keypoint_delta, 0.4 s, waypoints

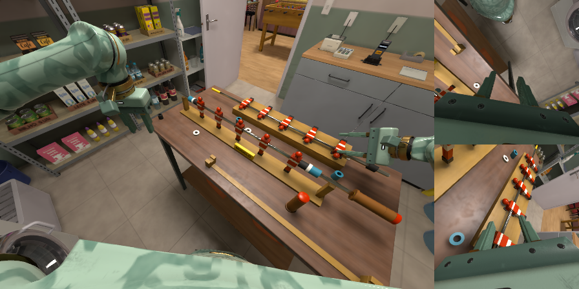R 457 403 338, -44 62 64, 3 -71 70, 51. L -232 310 322, 0 100 -1, -100 0 4, 45. Base. Head 7 50. Camera 522, 0 77 64, 100 0 0

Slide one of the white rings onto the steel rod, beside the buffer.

R410489554541516503481513482 L500500500495500500504500500 B500500500 E501500
